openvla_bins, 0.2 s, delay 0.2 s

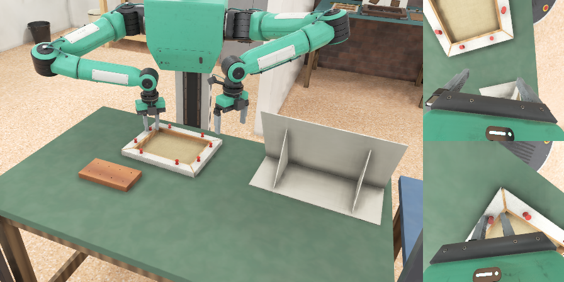R -242 -56 1471, -3 84 54, 95 -15 28, 32. L 67 -56 1279, -3 85 53, 77 -32 56, 110. Base. Camera 784, 3 -84 -54

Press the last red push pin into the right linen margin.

128 125 126 128 128 128 74 128 128 128 128 128 128 255 128 128 128
